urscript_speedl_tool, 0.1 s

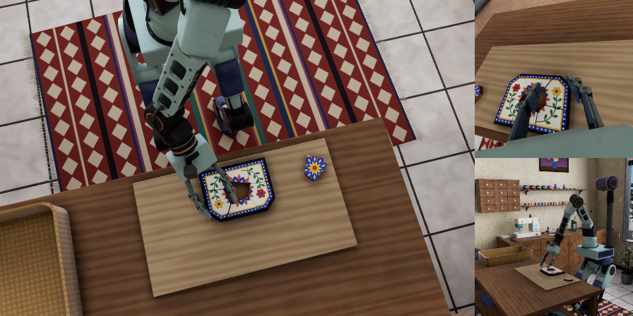R -42 997 126, 39 69 -60, -84 0 -55, 64. Camera 1062, 1 97 24, 100 -1 0

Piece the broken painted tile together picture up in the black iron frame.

speedl(in_tool([0.116, -0.145, 0.035, -0.32, 0.00, 0.31]), a=5)
rq_move(137)
